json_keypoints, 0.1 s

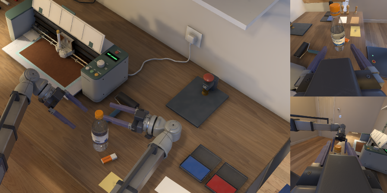R 679 160 248, -36 93 -1, 93 36 0, 51. L 639 290 133, 23 -84 -50, -97 -26 0, 80. Camera -88 -584 1643, 50 39 -77, 65 -76 5
{"right": {"points": [722.2, 48.2, 249.5, 646.1, 147.4, 247.8, 711.9, 172.8, 247.8]}, "left": {"points": [612.1, 390.4, 192.3, 591.0, 276.8, 132.6, 687.5, 302.8, 132.8]}}

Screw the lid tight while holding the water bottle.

{"right": {"points": [722.1, 47.5, 224.3, 646.0, 146.8, 224.4, 711.9, 172.2, 224.4]}, "left": {"points": [611.4, 391.6, 167.3, 590.6, 277.1, 109.2, 687.1, 303.1, 109.4]}}
